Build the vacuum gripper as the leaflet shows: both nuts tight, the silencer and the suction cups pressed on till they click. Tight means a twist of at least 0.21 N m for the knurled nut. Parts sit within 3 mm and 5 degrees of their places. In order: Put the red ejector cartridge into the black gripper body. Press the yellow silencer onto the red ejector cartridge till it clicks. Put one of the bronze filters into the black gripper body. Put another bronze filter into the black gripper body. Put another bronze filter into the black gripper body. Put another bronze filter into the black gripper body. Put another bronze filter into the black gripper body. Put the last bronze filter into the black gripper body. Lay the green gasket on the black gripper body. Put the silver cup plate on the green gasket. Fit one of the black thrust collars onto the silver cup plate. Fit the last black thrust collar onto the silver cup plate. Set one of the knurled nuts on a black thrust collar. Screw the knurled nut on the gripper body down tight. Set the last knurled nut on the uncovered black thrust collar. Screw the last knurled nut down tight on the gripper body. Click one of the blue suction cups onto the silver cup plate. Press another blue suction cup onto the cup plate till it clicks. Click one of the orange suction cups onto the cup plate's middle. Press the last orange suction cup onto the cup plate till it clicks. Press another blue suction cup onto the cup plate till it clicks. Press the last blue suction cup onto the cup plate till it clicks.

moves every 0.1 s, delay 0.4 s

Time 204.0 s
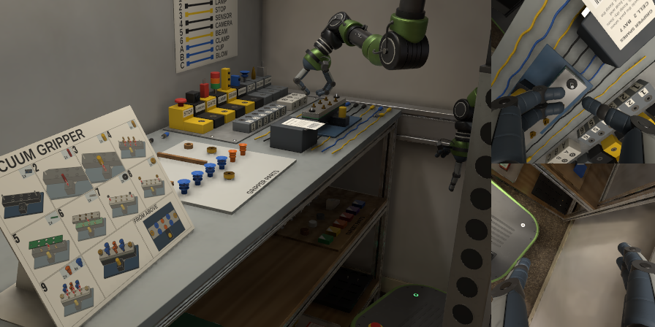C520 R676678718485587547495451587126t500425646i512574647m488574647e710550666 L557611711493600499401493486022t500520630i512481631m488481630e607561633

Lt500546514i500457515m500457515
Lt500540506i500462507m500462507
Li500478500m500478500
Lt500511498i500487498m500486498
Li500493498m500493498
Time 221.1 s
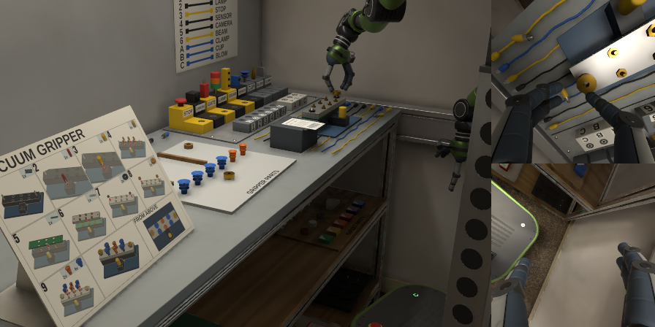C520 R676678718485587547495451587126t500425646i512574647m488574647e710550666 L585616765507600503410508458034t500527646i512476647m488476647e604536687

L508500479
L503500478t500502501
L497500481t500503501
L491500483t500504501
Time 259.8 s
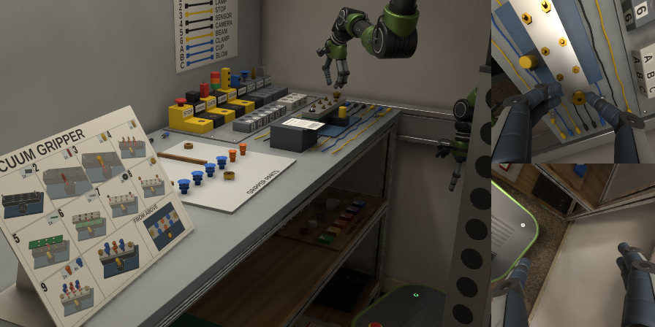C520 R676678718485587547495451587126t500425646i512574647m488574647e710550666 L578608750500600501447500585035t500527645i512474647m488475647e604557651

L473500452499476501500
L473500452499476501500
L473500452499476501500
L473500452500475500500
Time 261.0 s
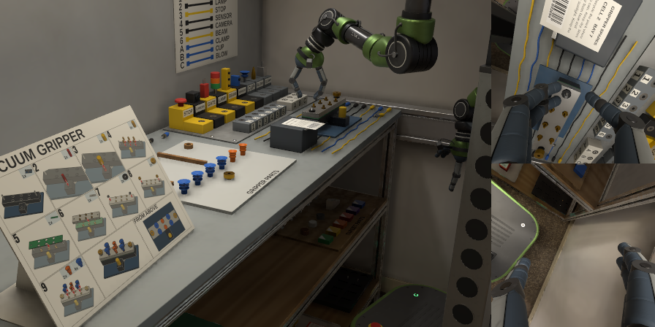C520 R676678718485587548495451587126t500425646i512574647m488574647e710550666 L551608702501600501401501516035t500527645i512474647m488475647e610561624

L488500479
hold
L498499497
hold
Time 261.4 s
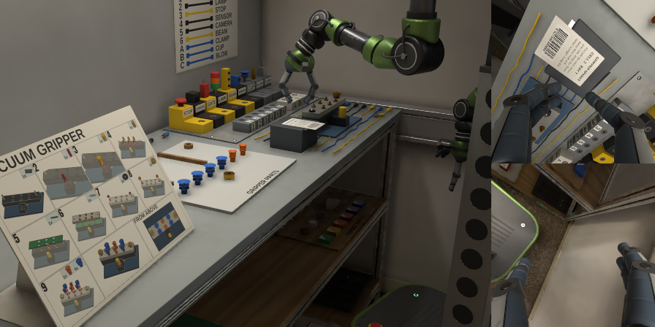C520 R676678718485587548495451587126t500425646i512574647m488574647e710550666 L542608686500600501400500494035t500527645i512474647m488475647e612561620

hold
B500501500
B498507500
B495519500
B492534500
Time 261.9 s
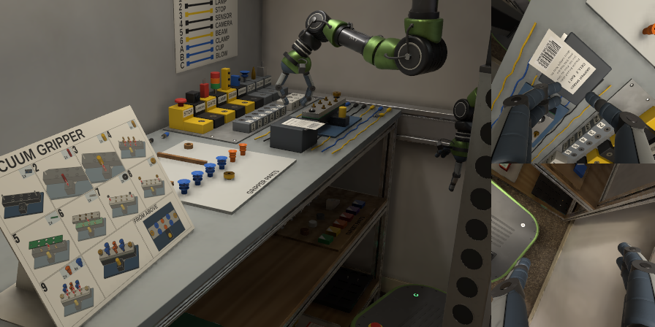C520 R676678718485587548495451587126t500425646i512574647m488574647e710550666 L540608682500600500400500493035t500527645i512474647m488475647e614561619

B489546500
B487553500
B486556500
B486556500
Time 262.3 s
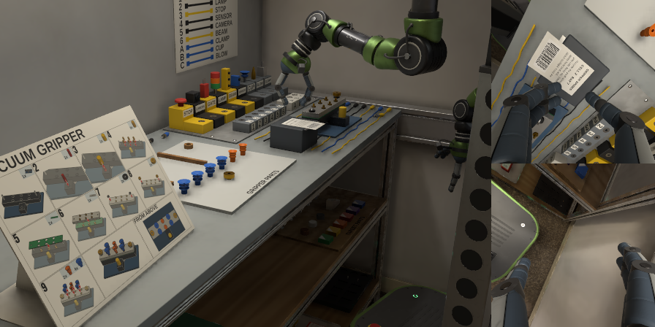C520 R676678717485587547495452587126t500425646i512574647m488574647e708550663 L539608681500600500400500493035t500527645i512474647m488475647e612561616

B487551499
B490542499
B493531500
B496517500
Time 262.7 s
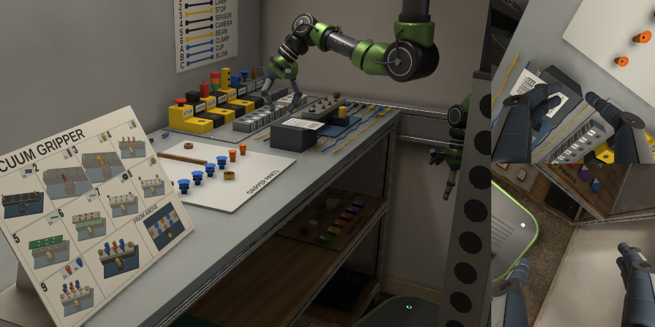C520 R664678696485587548495451587126t500425646i512574647m488574647e698550644 L527608660500600500400500493035t500527645i512474647m488475647e602561597

hold
hold
hold
hold
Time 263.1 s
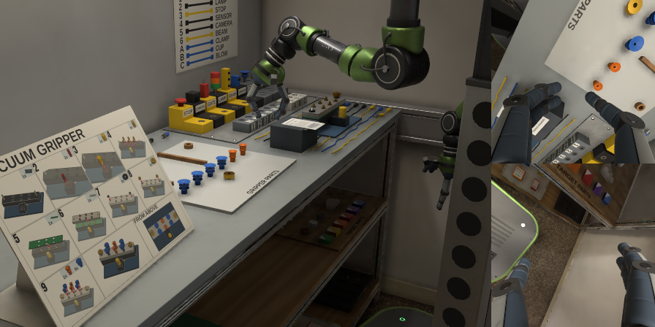C520 R655678680485587548495451587126t500425646i512574647m488574647e688550628 L518608644500600501400500493035t500527645i512474647m488475647e592561581

hold
hold
hold
hold
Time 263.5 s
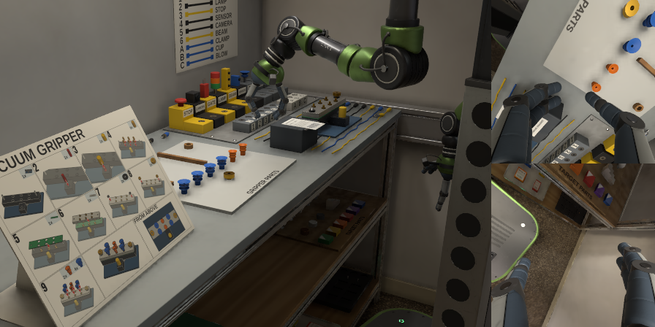C520 R654678679485587547495451587126t500425646i512574647m488574647e687550627 L518608644500600500400500494035t500527645i512474647m488475647e591561580

hold
hold
L495499491
L488499480500499500500
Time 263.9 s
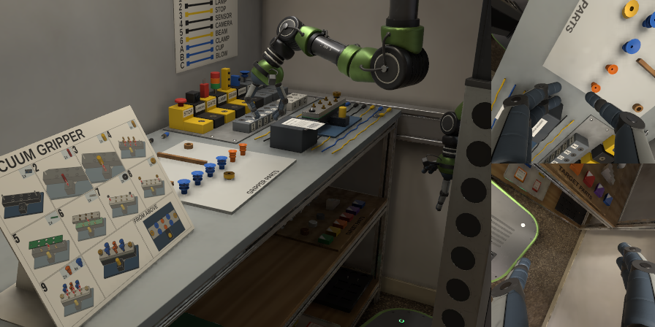C520 R654678678485587548495451587126t500425646i512574647m488574647e687550627 L517608643500600500400500493035t500527645i512474647m488475647e591561580

L480499466500495500500
L474499457500490500500
L471499451500485500500
L469500449500483500500
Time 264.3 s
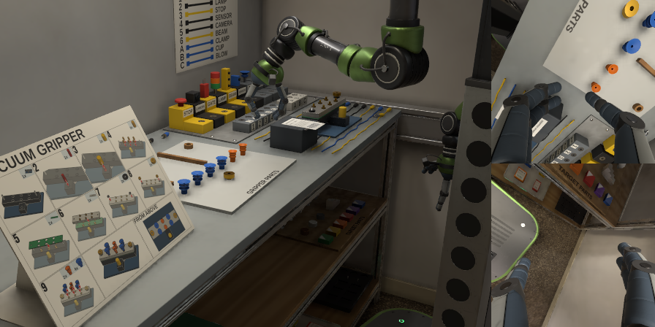C520 R654678678485587547495451587126t500425646i512574647m488574647e687550627 L517608643500600500400500494035t500527645i512474647m488475647e591561579

L469501449499482501500
L469503449499481501500
L470511451499481501500
L472521455499481500500
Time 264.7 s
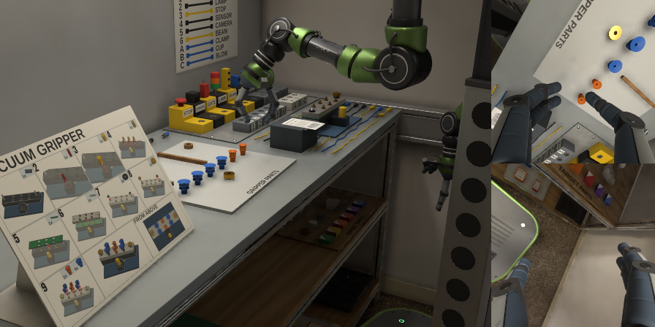C520 R654678678485587548495451587126t500425646i512574647m488574647e687550627 L509608630500600501401500485035t500527645i512474647m488475647e594561579

L478535464499482500500
L484544474499483500500
L491543485499488501500
L496535493
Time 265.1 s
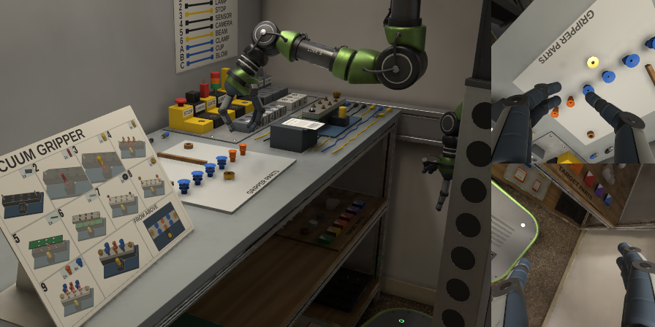C520 R654678678485587548495451587126t500425646i512574647m488574647e687550627 L499609613500600501407500464035t500527645i512474647m488475647e593561582

L500521497
L501510499
hold
hold
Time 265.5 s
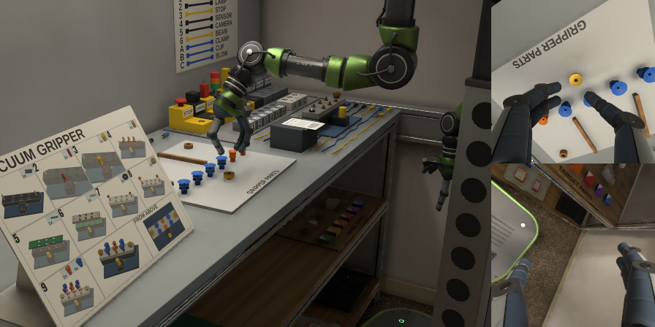C520 R654678678485587548495451587126t500425646i512574647m488574647e687550627 L493622603501600500415501447035t500527645i512474647m488475647e589561584

hold
hold
hold
L500508500
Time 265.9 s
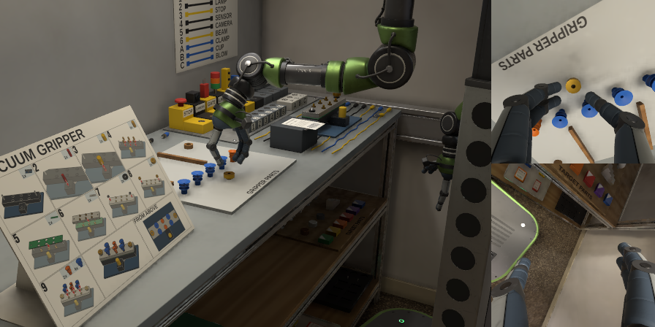C520 R654678678485587548495451587126t500425646i512574647m488574647e687550627 L492627602500600500416500445035t500527645i512474647m488475647e588561584

L500517499
L500522499
L500522499
L500517500
L500512500
hold
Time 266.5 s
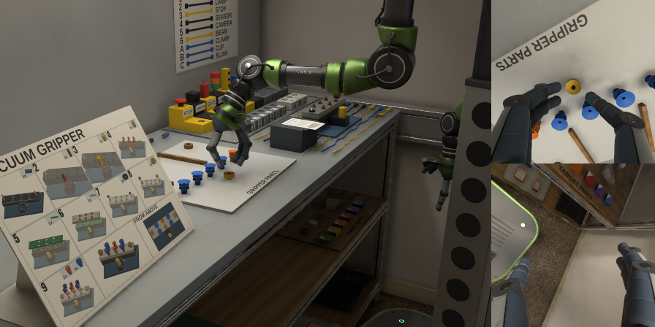C520 R654678678485587548495451587126t500425646i512574647m488574647e687550627 L492629602500600500416500445035t500527645i512474647m488475647e588561584

hold
hold
Lt500497500i500504500m500504500
Lt500496500i500505500m500505500
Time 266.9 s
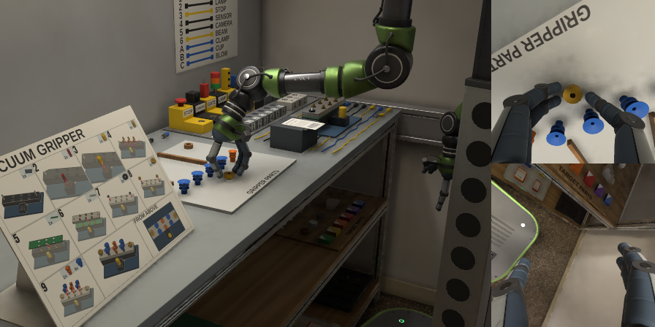C520 R654678678485587548495451587126t500425646i512574647m488574647e687550627 L492636602500600500416500445035t500527645i512474647m488475647e587561585

Lt500496500i500505500m500505500
Lt500496500i500505500m500505500
Lt500496500i500505500m500505500
Lt500496500i500505500m500505500
Lt500501500i500505500m500501500
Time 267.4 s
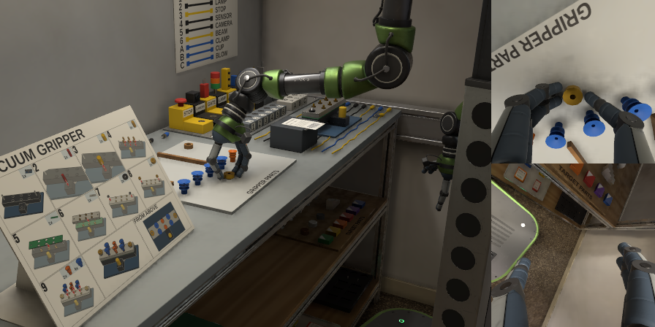C520 R654678678485587548495451587126t500425646i512574647m488574647e687550627 L492636602500600500416500445031t500525645i512477647m488477647e587561585

Lt500499499i500502499m500502499
Lt500494498i500504498m500505498
Lt500489497i500505498m500507498
Lt500491497m500506498
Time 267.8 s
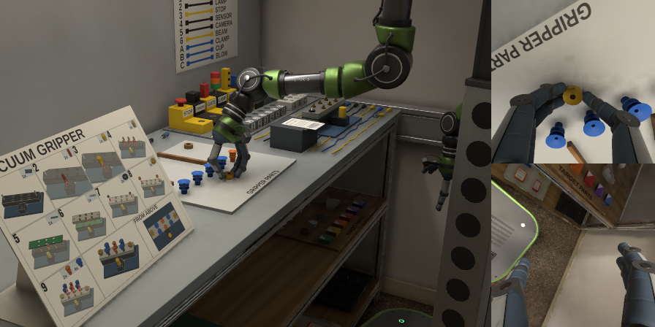C520 R654678678485587548495451587126t500425646i512574647m488574647e687550627 L492636602500600500416500445023t500521645i512482647m488481647e587561585

Lt500493498
hold
hold
L501487500
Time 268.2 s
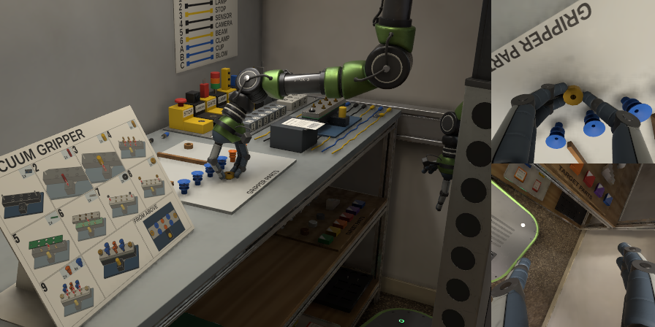C520 R654678678485587548495451587126t500425646i512574647m488574647e687550627 L492636602500600500416500445021t500521645i512483646m488482647e587561585

L501473500
L501454503500499500500
L501442507500498500500
L501438520500497500500
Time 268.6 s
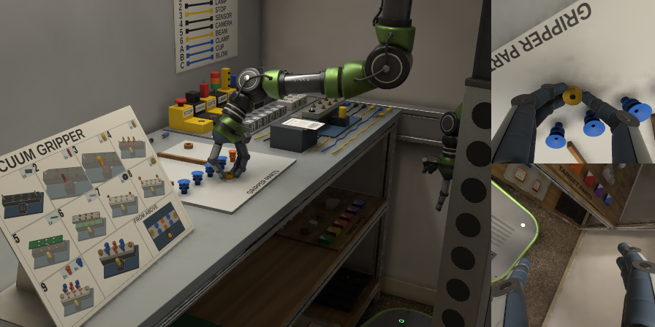C520 R654678678485587548495451587126t500425646i512574647m488574647e687550627 L492636602500600500416500445020t500520645i512483647m488482647e587561585

L503444533t500492498i500507498m500508498
L503458549500497499500t500491497i500508497m500508497
L504473561m500509497
L504486568500497499500
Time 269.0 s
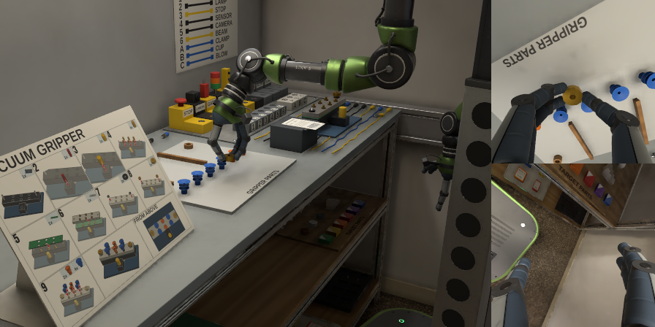C520 R654678678485587548495451587126t500425646i512574647m488574647e687550627 L492624603499600500417499444020t500520645i512483647m488482647e588561584

L504494571
L504497571501497500500
L505499571501497500500
L505499570501497500500
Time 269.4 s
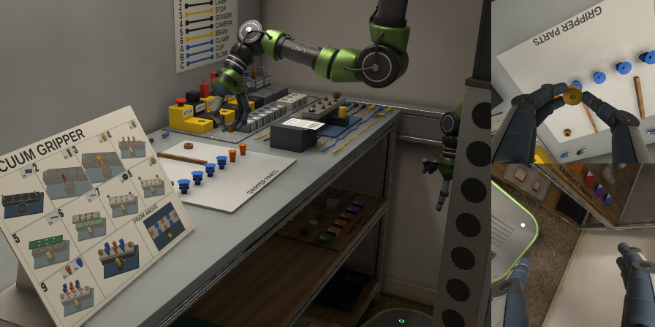C520 R654678678485587548495451587126t500425646i512574647m488574647e687550627 L493608619500600499419499442020t500520645i512483646m488482646e583561587

L505499570500497500500
L504499570501497500500
L504499571501497500500
L506499571501497499500
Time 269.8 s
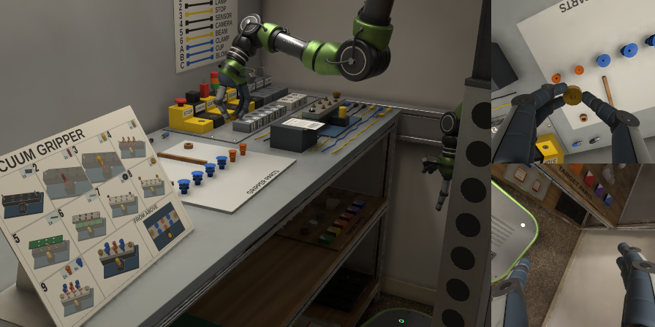C520 R654678678485587548495451587126t500425646i512574647m488574647e687550627 L494607643499600500421499439020t500520645i512483646m488483646e574559596

L508498570
L514498568500497500500
L522498565
L533498560501497500500
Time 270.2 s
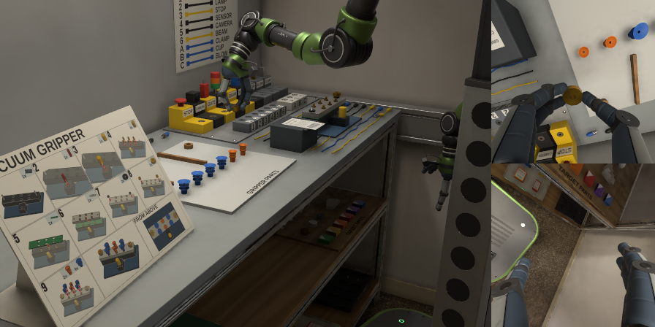C520 R654678678485587548495451587126t500425646i512574647m488574647e687550627 L495608667499600500423499436020t500520645i512483646m488483646e565555610

L544498553501497500500
L554499542501497500500
L562499531500497500500t500492498i500506498m500507498
L566499521t500493498i500505498m500506498
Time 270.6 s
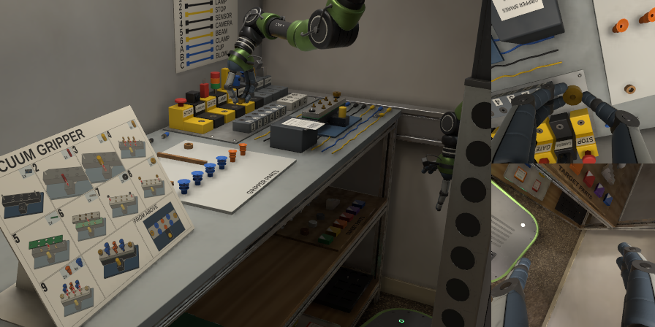C520 R654678678485587548495451587126t500425646i512574647m488574647e687550627 L499607690500600499425499434020t500520645i512483646m488483646e559546627

L569499514500497500500
L570500510t500494498
L570500509501497499500t500493498
L569505508500496499500t500492497i500506498m500507498
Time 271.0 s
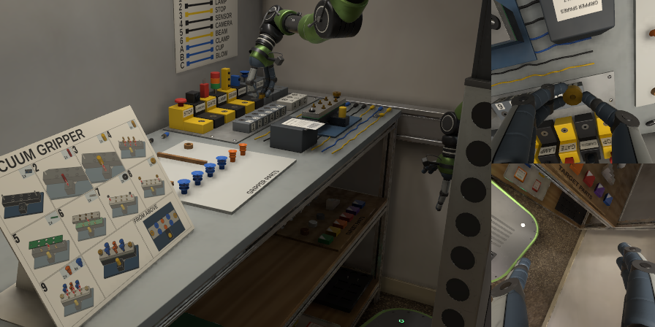C520 R654678679485587547495451587126t500425646i512574647m488574647e687550627 L517607704499600500427499431020t500520645i512483646m488482646e563541637

L564509507500496499500t500491497
L549516505500497499500i500507498m500508498
L532519503t500491497m500508497
L516515501
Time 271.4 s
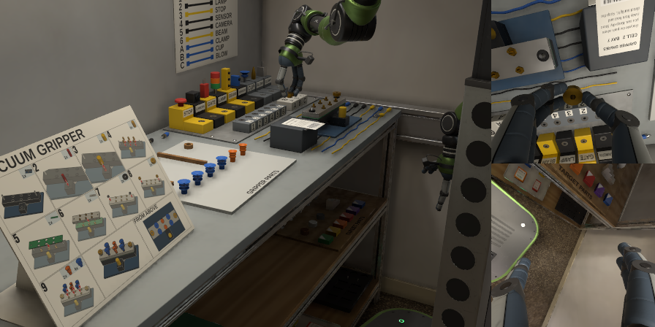C520 R654678678485587548495451587126t500425646i512574647m488574647e687550627 L540608709499600500430499429020t500520645i512483646m488482646e573543638

L506508499
hold
hold
hold
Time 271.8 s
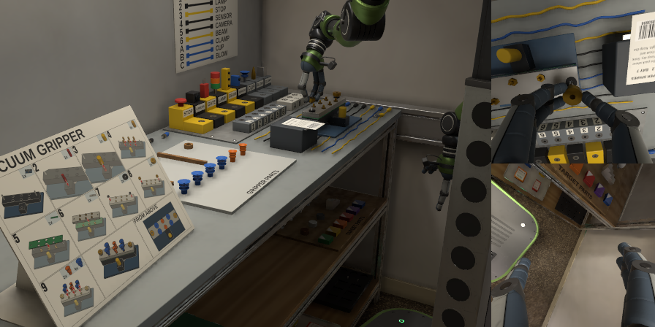C520 R654678679485587547495451587126t500425646i512574647m488574647e687550627 L556613711500600500432499427020t500520645i512483646m488482647e579543639

hold
hold
hold
hold
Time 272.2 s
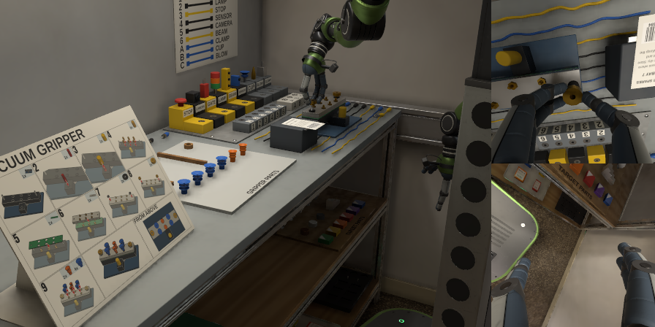C520 R654678679485587547495451587126t500425646i512574647m488574647e687550627 L556614711500600500432500427020t500520645i512483646m488483646e580543640

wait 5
L500500498
L500502498
L500504498
L501505498
L501505499
L501506499
L500505499
hold
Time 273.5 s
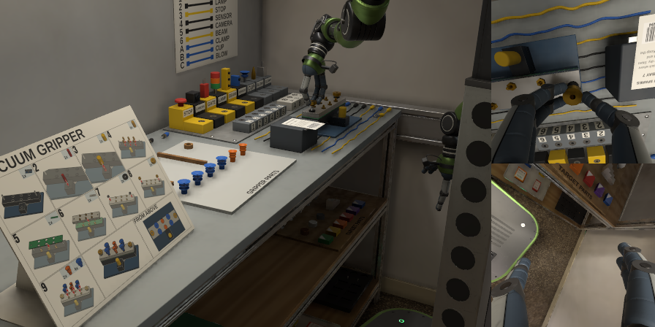C520 R654678679485587547495451587126t500425646i512574647m488574647e687550627 L556615711500600500432500427020t500520645i512483646m488483646e580543640

hold
hold
L501500499500522500500
L501500499500544500500
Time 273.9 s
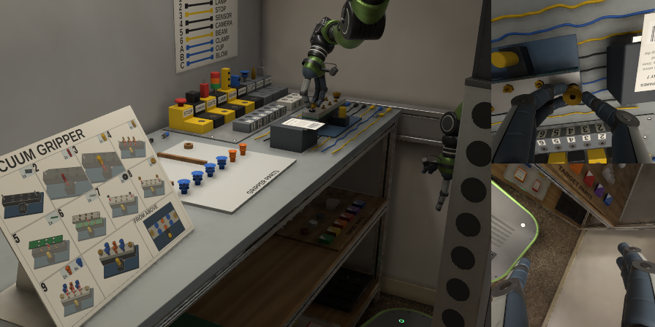C520 R654678679485587547495451587126t500425646i512574647m488574647e687550627 L556617711500600500432500427020t500520645i512483646m488483646e580543640

L501500499500562500500
L500499498500568501500
L500499498501570501500
L500499498501571501500
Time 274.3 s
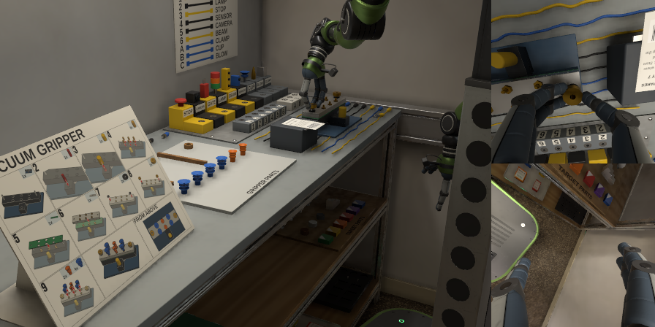C520 R654678679485587547495451587126t500425646i512574647m488574647e687550627 L556618711500600500429500430020t500520645i512483646m488483646e580543640

L500500498501571501500
L500499498501571501500
L500499498501569501500
L500499498501565500500t500491497i500506498m500506498
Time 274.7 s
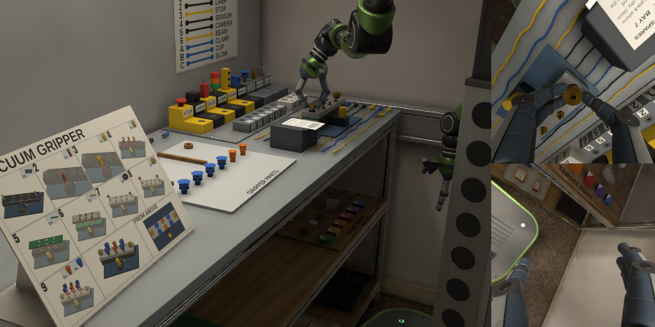C520 R654678678485587547495451587126t500425646i512574647m488574647e687550627 L556618711501600499400501495020t500520645i512484646m488483646e582551627

L500499499502548500500t500496499i500502499m500502499
L500499499502527500500t500501500i500499500m500499500
Lt500502500i500498500m500498500
Lt500503500i500497500m500497500
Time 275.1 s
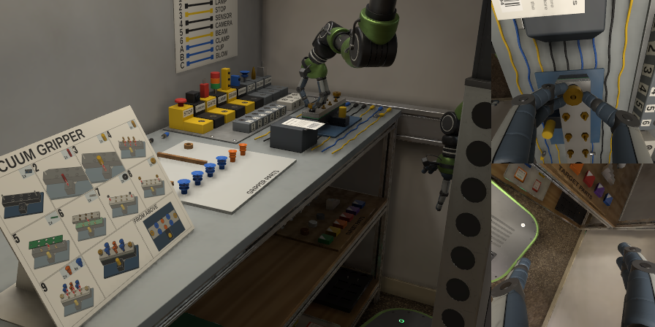C520 R654678679485587547495451587126t500425646i512574647m488574647e687550627 L556618711500600499428501569020t500521645i512484646m488483646e582556614

Lt500502500i500497500m500497500
Lt500502500
Lt500501500i500497500m500497500
Lt500499500i500497500
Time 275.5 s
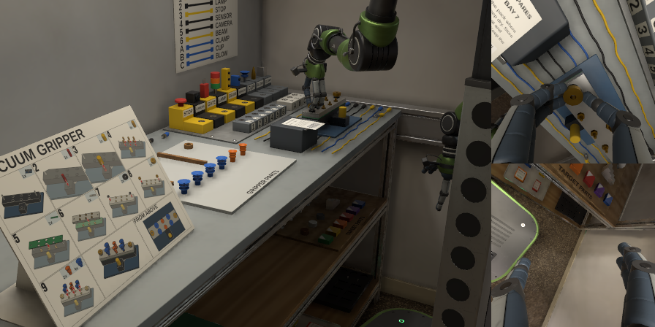C520 R654678678485587547495451587126t500425646i512574647m488574647e687550627 L556618711500600500462500593023t500522645i512482646m488482646e581557610

Lt500500501i500497500m500498500
L500499499500499500500
L500500499500484500500t500501500
L500500499500463500500
L501500499500444500500
L500499500500434500500
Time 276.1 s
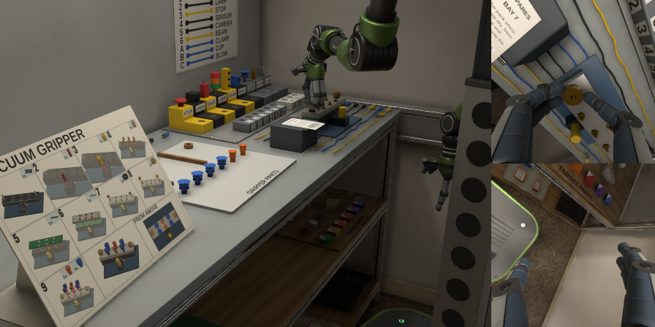C520 R654678678485587547495451587126t500425646i512574647m488574647e687550627 L556618711500600500463500593030t500524645i512477646m488477646e581557610

L500499500500430501500
L500499501500428501500
L500499500500427501500
L500498500500427501500
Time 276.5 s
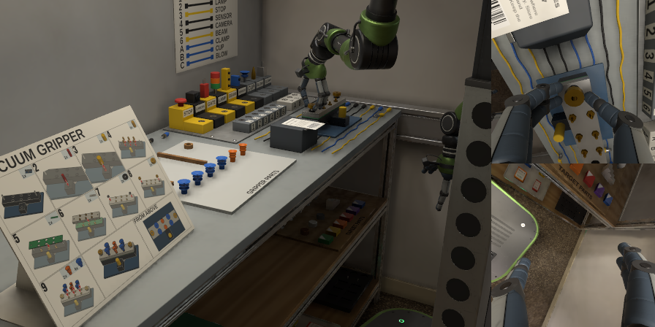C520 R654678678485587548495451587126t500425646i512574647m488574647e687550627 L557618710501600499428501569031t500525645i512477646m488477646e582557612

L501496500499442500500
L504493501500465497500
L504493505501485495500
L502495510502495494500
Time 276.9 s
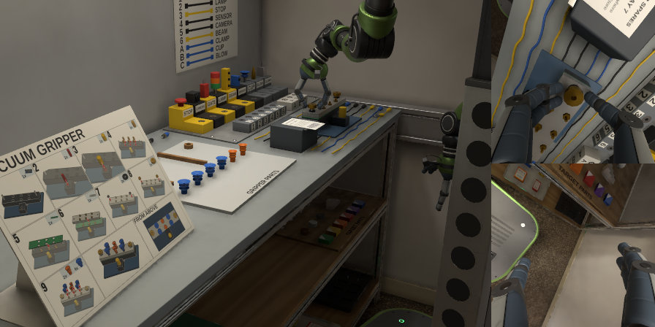C520 R654678679485587547495451587126t500425646i512574647m488574647e687550627 L557618711501600501400501494031t500525645i512477646m488477646e583552624

L502497515502499495500
L505498517t500497500
L511499515
L516499512t500495499
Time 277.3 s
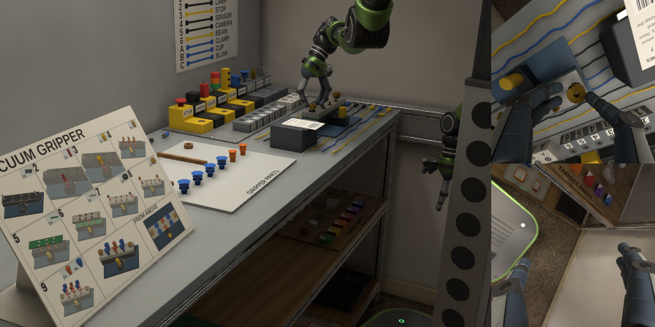C520 R654678679485587547495451587126t500425646i512574647m488574647e687550627 L557616712503600502411504455033t500527646i512477646m488477646e581547633

L519499505t500494499
L521499497t500493499
L519500489t500494499
L516501482t500496499
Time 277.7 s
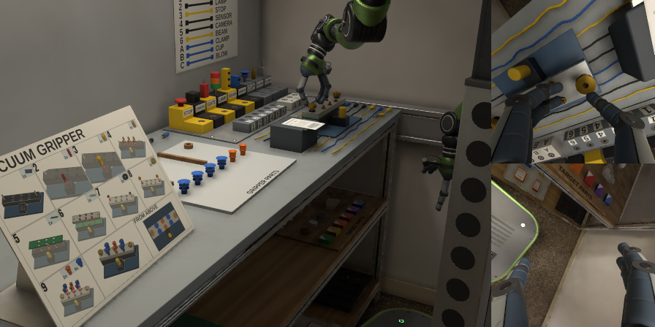C520 R654678678485587547495451587126t500425646i512574647m488574647e687550627 L558616717506600504411507454035t500529646i512477646m488477646e580544638

L510501478t500499500
L504500477t500501500
L497500480t500502501
L491500483t500504501
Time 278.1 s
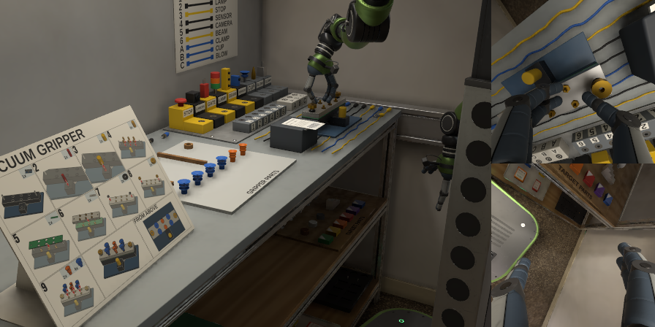C520 R654678679485587547495451587126t500425646i512574647m488574647e687550627 L565616718506600504411507455027t500521645i512477646m488477646e583544639

L486500489t500504501
L482500494t500505501
L481500501t500506501
L481500509t500507501
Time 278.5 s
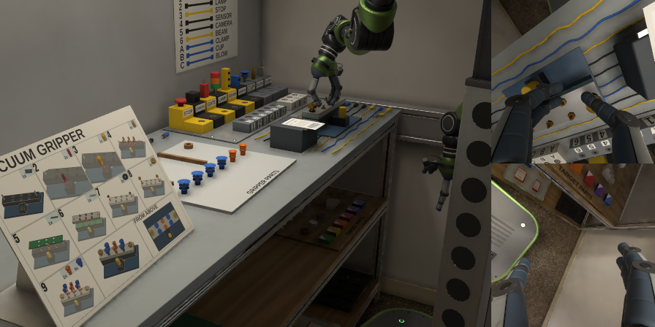C520 R654678678485587548495451587126t500425646i512574647m488574647e687550627 L566616711507600504411508454027t500521645i512477646m488477646e584548632

L485500515t500507501
L489500520
L497500521
L504500520t500499500
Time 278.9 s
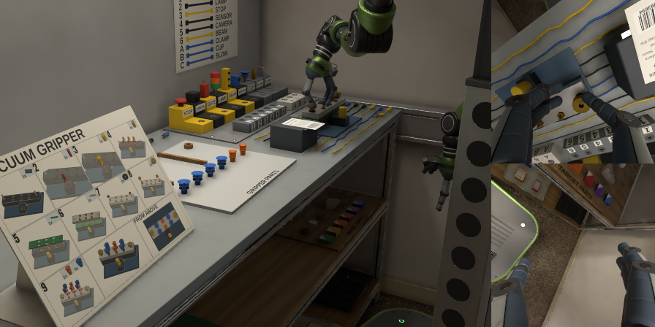C520 R654678678485587548495451587126t500425646i512574647m488574647e687550627 L562616708507600503411508454027t500522645i512477646m488477646e582550629

L510499515t500498500
L515499510t500496500
L514499504t500496500
Lt500494499
